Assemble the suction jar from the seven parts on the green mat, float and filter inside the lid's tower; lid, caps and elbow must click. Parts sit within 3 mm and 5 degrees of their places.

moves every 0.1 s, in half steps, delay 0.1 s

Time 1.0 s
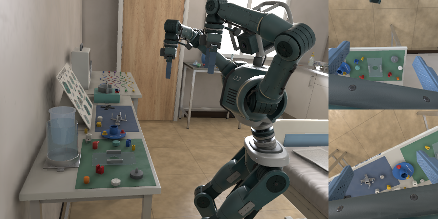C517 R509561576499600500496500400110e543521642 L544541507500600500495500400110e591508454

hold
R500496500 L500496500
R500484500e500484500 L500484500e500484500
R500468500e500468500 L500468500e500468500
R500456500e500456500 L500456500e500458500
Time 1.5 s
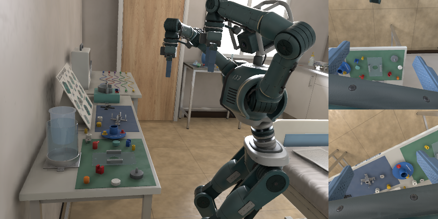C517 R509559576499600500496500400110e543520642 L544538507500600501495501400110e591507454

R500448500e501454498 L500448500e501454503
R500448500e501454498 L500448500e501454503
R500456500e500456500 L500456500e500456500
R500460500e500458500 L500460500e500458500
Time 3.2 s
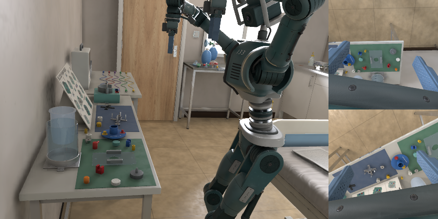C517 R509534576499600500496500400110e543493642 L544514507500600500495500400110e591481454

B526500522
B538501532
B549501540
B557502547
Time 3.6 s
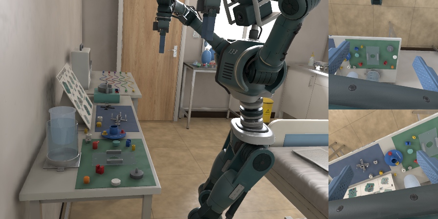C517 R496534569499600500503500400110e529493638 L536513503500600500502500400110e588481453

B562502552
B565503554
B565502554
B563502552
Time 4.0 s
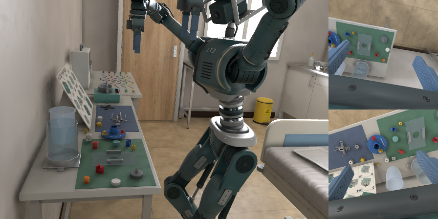C517 R469534551499600500518500402110e492493625 L519514491500600500518500402110e578481450

B558502549
B551502543
B542501535
B531501526
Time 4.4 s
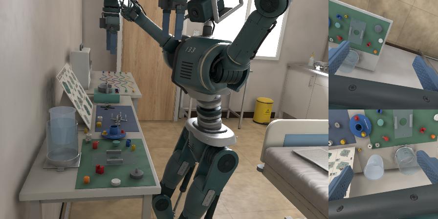C517 R448534530500600500532500405110e459493606 L505514478500600501531501405110e570481446

B519500517
hold
hold
R503500503500502500460 L504500501 B500500500
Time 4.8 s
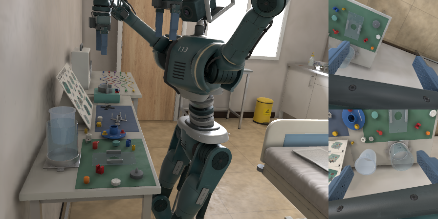C517 R443534524500600500536500407110e448493598 L502514474500600501535501406110e567481444

R490510504500506500460 L504508490
R473526507500514500460 L505522470
R457546514500526500462 L512538449
R446562522500538500500 L522550434
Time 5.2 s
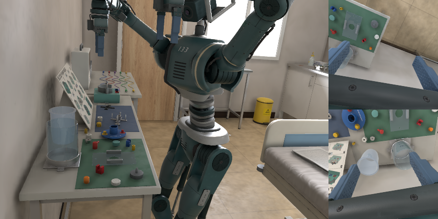C517 R439538525500600500529500404082e447494599 L503517470500600501535501406110e568483442

R436572526500544500500 L526558424
R429576527500544500500 L525562420
R429576527500544500500e484530518 L524562418
R432576528500546500500e487528513 L526562418e530586465
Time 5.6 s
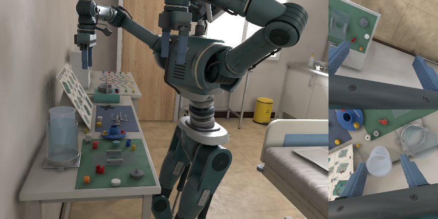C517 R425553531500600500497500400058e443501603 L508529454500600501535501406110e574498431

R432576528500546500500 L528562417497498500500e534580478
R433572526500544500500 L528560420e529584481
R443562522501538501500 L521550432e516580482
R457552516501530501500 L516540445e513554493
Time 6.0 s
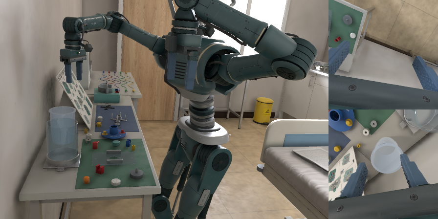C517 R411569536501600500465500406058e439508606 L514542437499600501535501407110e580517425

R466546514500526500500 L516536454e527522507
R469552514499522501500 L518538449e545482526
R472572511499516501500 L522546437e552462536
R477578508500512500500 L523550435e541472530
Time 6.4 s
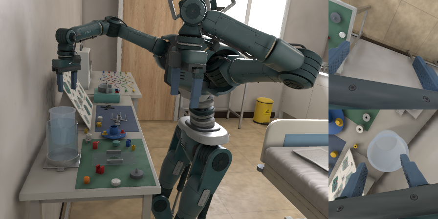C517 R404580539500600500448500414058e437513605 L516551426499600500535500406110e586523426

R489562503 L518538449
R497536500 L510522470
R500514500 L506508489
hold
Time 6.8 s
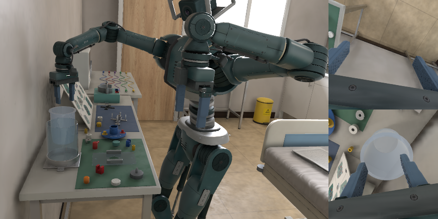C517 R401591540500600500445500416058e435520604 L519558417499600500535500406110e592519430

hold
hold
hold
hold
